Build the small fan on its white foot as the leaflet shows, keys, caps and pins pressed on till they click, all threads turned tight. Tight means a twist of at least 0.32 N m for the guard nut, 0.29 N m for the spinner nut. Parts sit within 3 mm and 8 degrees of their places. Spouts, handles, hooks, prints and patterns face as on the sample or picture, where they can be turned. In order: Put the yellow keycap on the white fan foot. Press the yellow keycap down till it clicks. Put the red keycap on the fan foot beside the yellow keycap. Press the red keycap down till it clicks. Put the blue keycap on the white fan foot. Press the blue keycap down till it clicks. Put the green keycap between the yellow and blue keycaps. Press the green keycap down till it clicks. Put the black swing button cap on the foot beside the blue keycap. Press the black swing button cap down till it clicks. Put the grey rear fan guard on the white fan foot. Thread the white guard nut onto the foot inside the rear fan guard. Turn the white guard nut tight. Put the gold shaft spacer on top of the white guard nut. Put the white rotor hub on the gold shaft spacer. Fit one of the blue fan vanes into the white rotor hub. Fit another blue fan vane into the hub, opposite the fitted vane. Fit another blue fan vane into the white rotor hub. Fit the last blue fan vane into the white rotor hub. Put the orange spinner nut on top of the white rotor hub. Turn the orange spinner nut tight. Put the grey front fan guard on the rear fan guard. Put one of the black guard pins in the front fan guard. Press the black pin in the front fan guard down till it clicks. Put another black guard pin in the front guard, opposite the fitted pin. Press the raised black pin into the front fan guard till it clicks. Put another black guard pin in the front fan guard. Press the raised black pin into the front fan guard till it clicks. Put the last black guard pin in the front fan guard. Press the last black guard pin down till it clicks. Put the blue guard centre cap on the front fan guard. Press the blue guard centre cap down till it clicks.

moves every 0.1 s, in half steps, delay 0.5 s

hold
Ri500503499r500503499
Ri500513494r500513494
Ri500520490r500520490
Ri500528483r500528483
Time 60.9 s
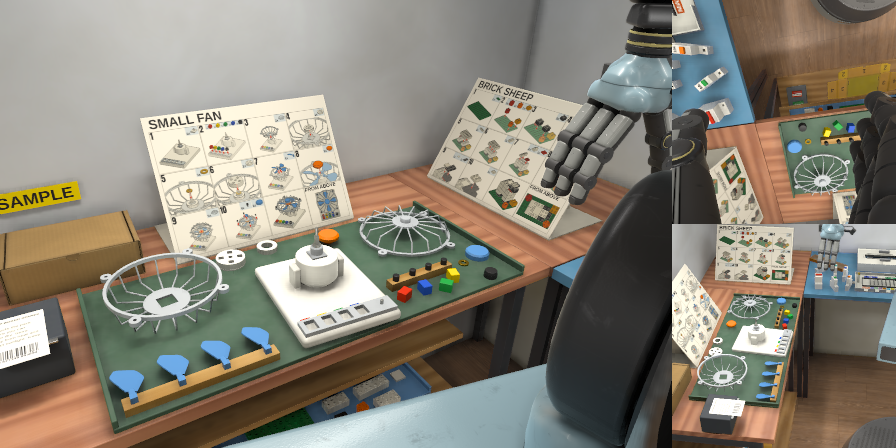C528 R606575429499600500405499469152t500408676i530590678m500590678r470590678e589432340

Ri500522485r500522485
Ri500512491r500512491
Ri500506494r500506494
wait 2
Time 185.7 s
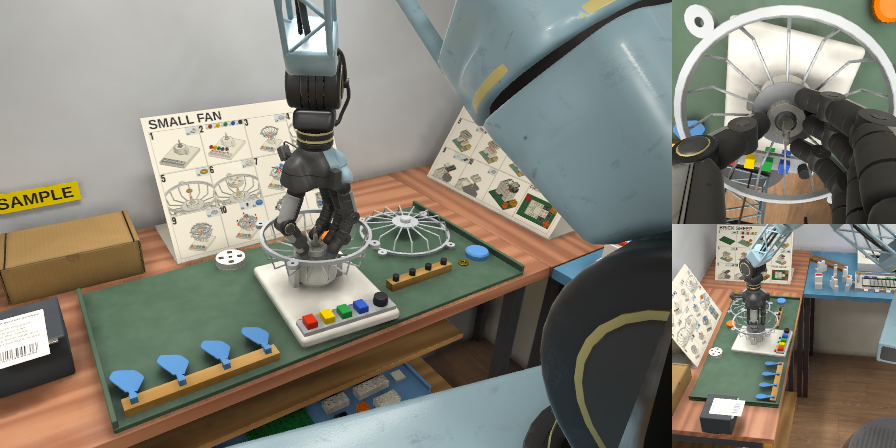C528 R494616450500600499586501550033t500473676i530519676m500530678r470518676e491460372

R502500499500594500500t500511497i500499500r500499500
R503498497500580500500
R503498497498558499500
R501498496498530499500
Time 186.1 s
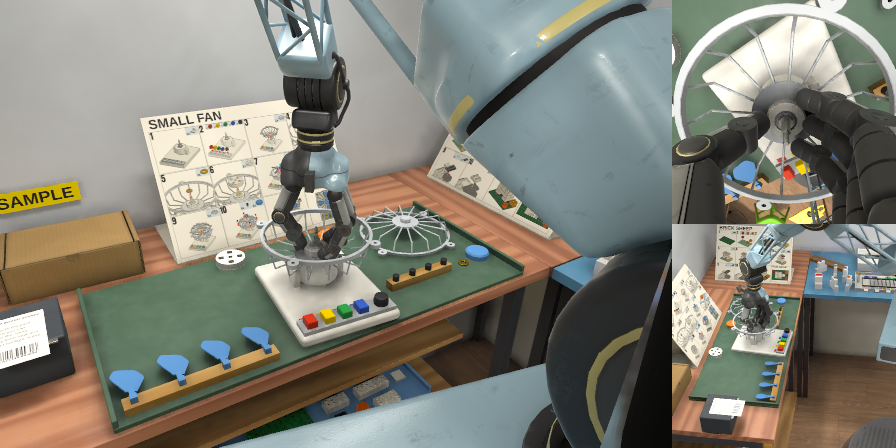C528 R494616450500600500598500478034t500473676i530520676m500530678r470519676e481465368

Rt500509497i500501500r500501500
Ri500501501
R501500498500500500500t500507498r500501501
Rt500504499m500495499
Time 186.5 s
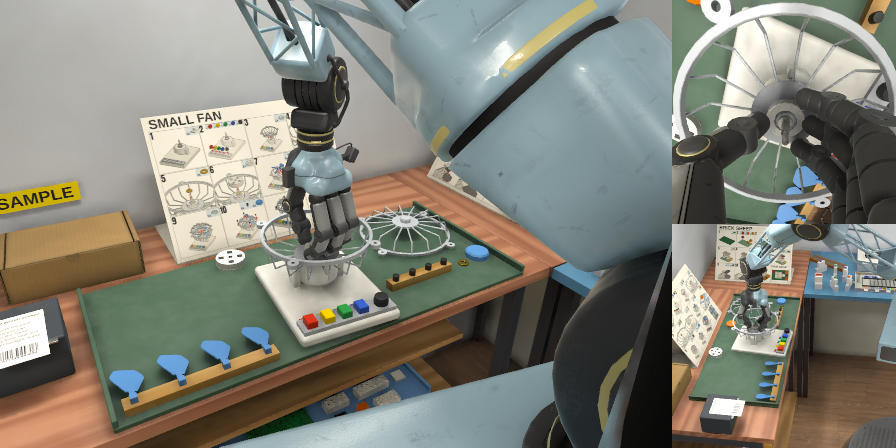C528 R494616451500600501564501423033t500473676i530519676m500529678r470519676e472470365

Rt500501500i500499500m500499500r500499500
R501498498500498500500t500499500i500500499m500501500r500500499
hold
R501498498500498500500i500501500m500501500r500502500
R500498500500498500500t500500499i500502500m500502500
R500496500500488500500t500497499i500505500m500504500r500505500
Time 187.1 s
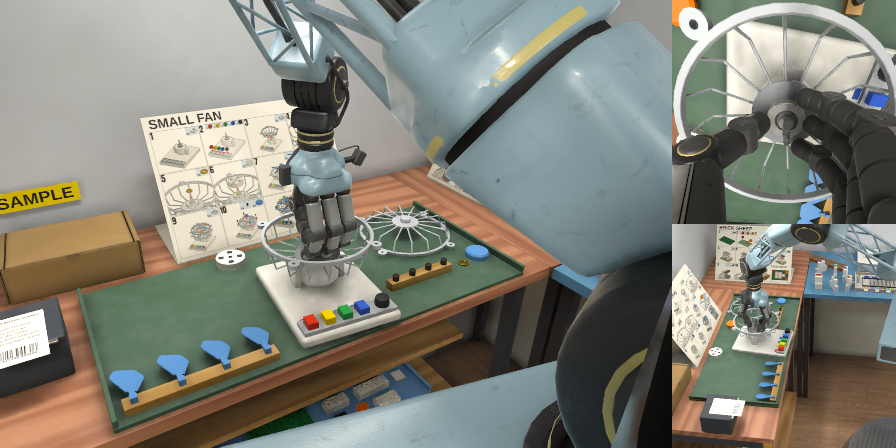C528 R494616450500600500554500416034t500473676i530520677m500530678r470520677e471471365

R500496500500468500500t500494499i500509501m500505500r500509501
R500498500500444500500i500509501m500503500r500509501e521486506
R500498500500424500500t500497500i500507501m500500499r500507501
R500500500500410500500i500504501m500498500r500504501
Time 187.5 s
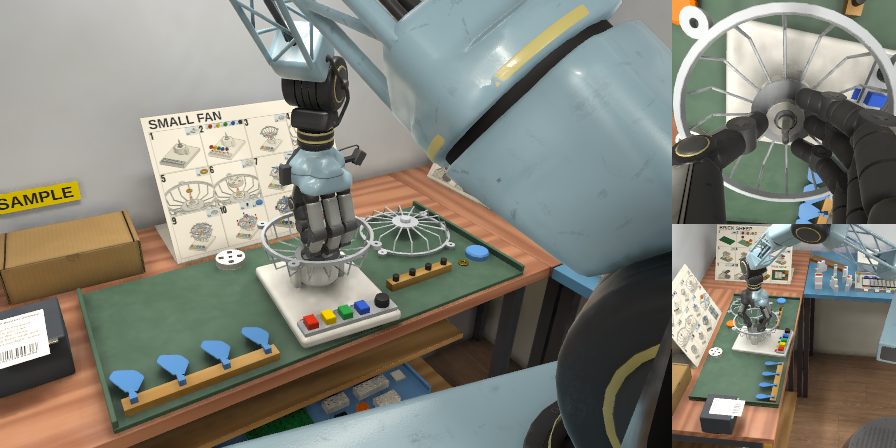C528 R494616450500600500555500416037t500471677i530520676m500531678r470520676e471471364

R502498501500402500500m500497500
R501498502500398500500m500497500
R499498502500398500500
R500500500500398500500
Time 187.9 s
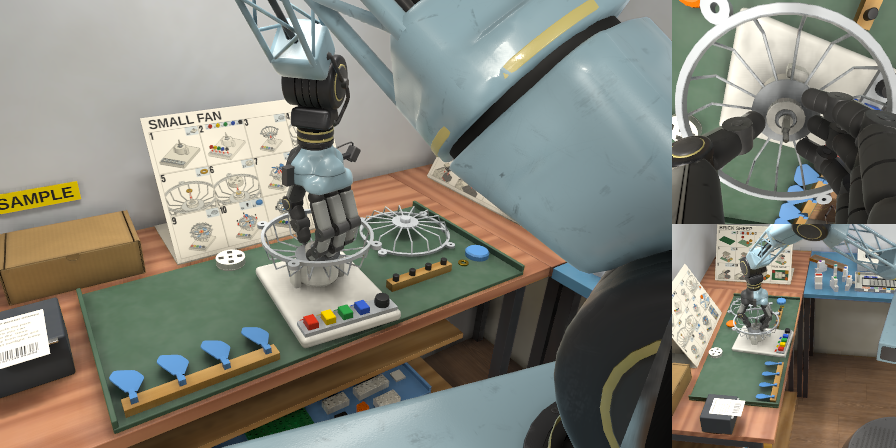C528 R494615450500600500571500430045t500467676i530527677m500536678r470527677e473469365

R502500501500398500500
R500500500500396500500
R500498500502394501500
R501500498500394500500e545486516
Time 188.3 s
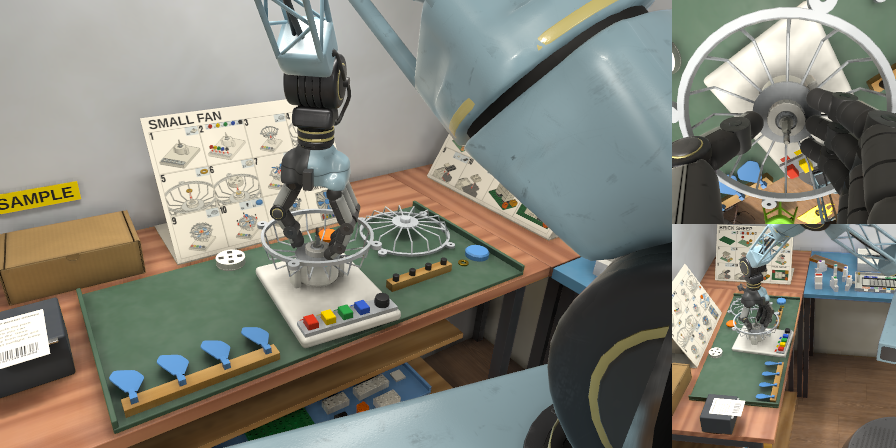C528 R494615450500600500600500491044t500466676i530531678m500533678r470531678e483464368

R500498500500394500500
R500500500500394500500
R500500500500394500500
R500500500500394500500
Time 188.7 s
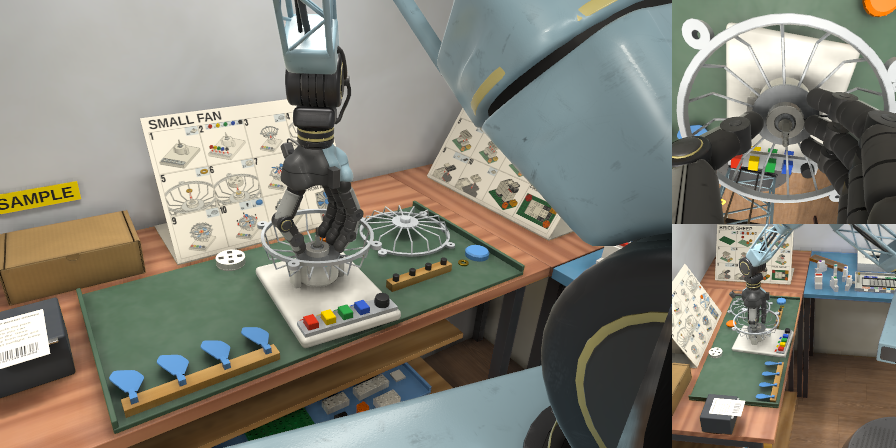C528 R494615451500600500579500561043t500466676i530531678m500532678r470531678e493460372

R498498499500394500500
R500498500500394500500
R502500499500394500500
R502500501500394500500
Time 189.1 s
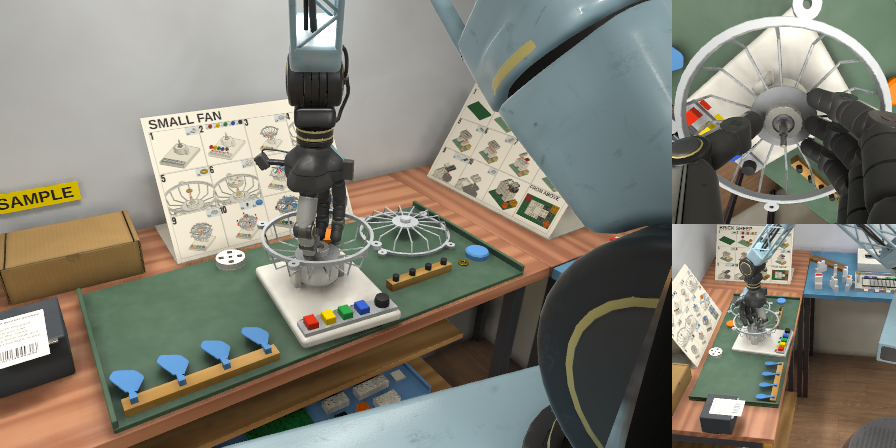C528 R494615450500600500515500599043t500466676i530531678m500532678r470531678e503457376

R500500500500394500500
R500500500501394498500
R501502498501394498500
R501500498500394500500
